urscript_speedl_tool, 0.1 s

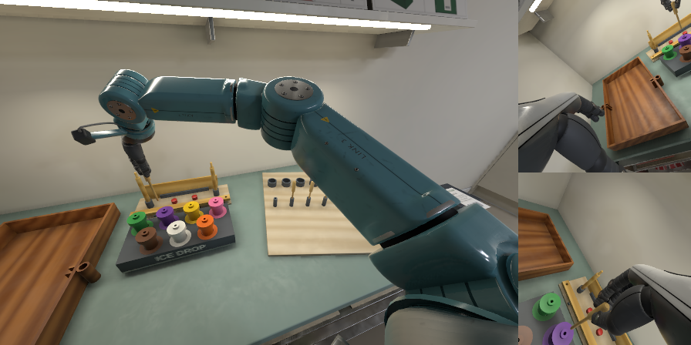R -308 250 393, 1 100 -1, -68 1 74, 4, tips 15 38 124, 24 58 126, 6 56 125. L -485 188 -103, 0 100 0, 62 0 -79, 96, tips 15 12 123, 21 -106 124, 4 -106 125. Base. Head -38 33. Camera 503, 0 54 84, 100 0 0

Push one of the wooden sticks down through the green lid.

speedl(in_tool([0.173, 0.087, 0.027, 0.00, 0.01, -0.23]), a=5) # right
rq_move(255) # right
set_thumb([0.000, 0.000, 0.000]) # right
set_index([0.000, 0.000, 0.000]) # right
set_middle([0.000, 0.000, 0.000]) # right
speedl(in_tool([0.000, 0.000, 0.000, 0.00, 0.00, 0.00]), a=5) # left
rq_move(0) # left
set_thumb([0.000, 0.000, 0.000]) # left
set_index([0.000, 0.000, 0.000]) # left
set_middle([0.000, 0.000, 0.000]) # left
set_base([0.000, 0.000, 0.00])
set_head([0.00, 0.00])
